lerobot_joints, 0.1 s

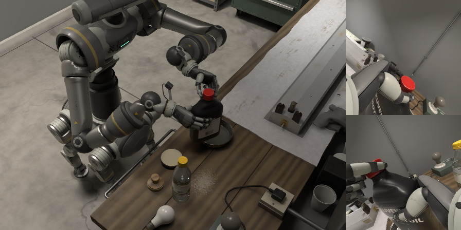R joints 55 33 -30 124 20 -58 107, 677 -67 183, 45 83 -32, 88 -47 2, 51, tips 8 6 104, 16 69 105, 2 70 105, -11 70 102, -22 70 92. L joints 101 23 -73 118 11 -90 153, 680 -56 275, 66 -68 -31, -72 -69 0, 24, tips 13 -11 104, 13 -58 106, 5 -36 62, -8 -34 56, -18 -33 50. Torso joints 176. Camera 1106 -824 1106, -41 54 -73, 79 61 1
{"right_j1.pos": 54.5, "right_j2.pos": 33.4, "right_j3.pos": -29.8, "right_j4.pos": 124.4, "right_j5.pos": 20.0, "right_j6.pos": -58.0, "right_j7.pos": 106.8, "right_grip.pos": 64, "right_thumb_x.pos": 7.6, "right_thumb_y.pos": 5.8, "right_thumb_z.pos": 104.2, "right_index_x.pos": 16.0, "right_index_y.pos": 69.4, "right_index_z.pos": 105.4, "right_middle_x.pos": 2.0, "right_middle_y.pos": 69.9, "right_middle_z.pos": 105.5, "right_ring_x.pos": -10.9, "right_ring_y.pos": 70.3, "right_ring_z.pos": 102.2, "right_little_x.pos": -22.5, "right_little_y.pos": 70.4, "right_little_z.pos": 91.7, "left_j1.pos": 101.5, "left_j2.pos": 22.8, "left_j3.pos": -73.3, "left_j4.pos": 118.0, "left_j5.pos": 11.2, "left_j6.pos": -89.7, "left_j7.pos": 152.7, "left_grip.pos": 29, "left_thumb_x.pos": 12.6, "left_thumb_y.pos": -10.7, "left_thumb_z.pos": 104.5, "left_index_x.pos": 12.9, "left_index_y.pos": -57.7, "left_index_z.pos": 105.9, "left_middle_x.pos": 5.1, "left_middle_y.pos": -36.0, "left_middle_z.pos": 61.9, "left_ring_x.pos": -8.2, "left_ring_y.pos": -33.7, "left_ring_z.pos": 55.7, "left_little_x.pos": -17.7, "left_little_y.pos": -32.5, "left_little_z.pos": 50.0, "t1.pos": 176.2}

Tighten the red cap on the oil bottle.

{"right_j1.pos": 54.7, "right_j2.pos": 33.4, "right_j3.pos": -29.8, "right_j4.pos": 124.6, "right_j5.pos": 20.1, "right_j6.pos": -58.2, "right_j7.pos": 106.8, "right_grip.pos": 45, "right_thumb_x.pos": 13.8, "right_thumb_y.pos": 44.8, "right_thumb_z.pos": 95.1, "right_index_x.pos": 17.1, "right_index_y.pos": 49.2, "right_index_z.pos": 102.2, "right_middle_x.pos": 2.9, "right_middle_y.pos": 58.0, "right_middle_z.pos": 103.2, "right_ring_x.pos": -10.7, "right_ring_y.pos": 65.2, "right_ring_z.pos": 101.3, "right_little_x.pos": -22.1, "right_little_y.pos": 68.5, "right_little_z.pos": 91.8, "left_j1.pos": 101.4, "left_j2.pos": 22.7, "left_j3.pos": -73.3, "left_j4.pos": 118.0, "left_j5.pos": 11.1, "left_j6.pos": -89.7, "left_j7.pos": 152.8, "left_grip.pos": 7, "left_thumb_x.pos": 15.6, "left_thumb_y.pos": -46.7, "left_thumb_z.pos": 93.5, "left_index_x.pos": 17.9, "left_index_y.pos": -25.8, "left_index_z.pos": 89.9, "left_middle_x.pos": 5.1, "left_middle_y.pos": -36.0, "left_middle_z.pos": 58.9, "left_ring_x.pos": -8.2, "left_ring_y.pos": -33.7, "left_ring_z.pos": 53.7, "left_little_x.pos": -17.7, "left_little_y.pos": -32.5, "left_little_z.pos": 48.0, "t1.pos": 176.6}
